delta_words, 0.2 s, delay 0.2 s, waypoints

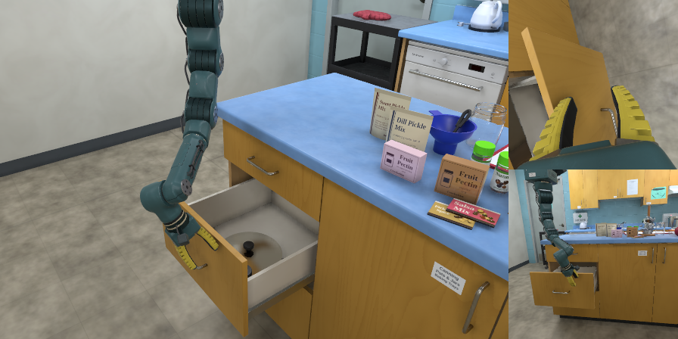R -145 799 898, 45 89 3, -73 39 -56, 61. Base. Camera 1024, 0 50 87, 100 0 0

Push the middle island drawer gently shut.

R right 57 down 2 away 43 tipaway 0 open 1 B501500500
